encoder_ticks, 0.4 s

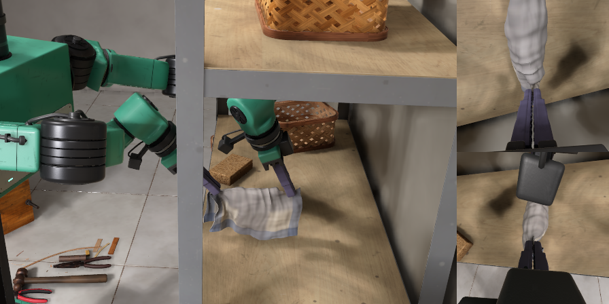R joints 95 -1 -110 113 43 -68 117, 391 203 707, 54 37 -76, 31 -92 -23, 2. L joints 67 46 -57 89 -134 100 -133, 539 253 708, 31 33 -89, -34 91 22, 2. Torso joints 510. Camera 768 -787 1312, -30 85 -44, 94 34 3
3132,2032,797,3336,2538,1275,3379,2,2811,2573,1402,3059,524,3190,539,2,510

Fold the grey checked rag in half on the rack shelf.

3099,2071,746,3310,2469,1348,3385,3,2809,2504,1370,2972,475,3154,531,3,511
